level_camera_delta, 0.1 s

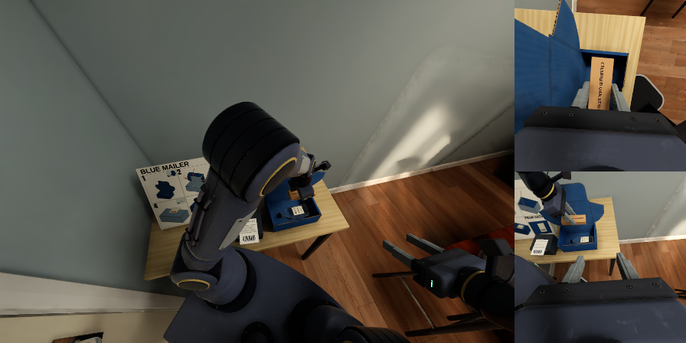R 358 448 127, -18 64 74, 97 1 24, 60. L 178 587 359, 25 96 16, 25 10 -96, 38. Base. Camera 784, 0 78 62, 100 0 0

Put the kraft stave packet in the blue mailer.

R500500501 L505549501494501491462 B500500500
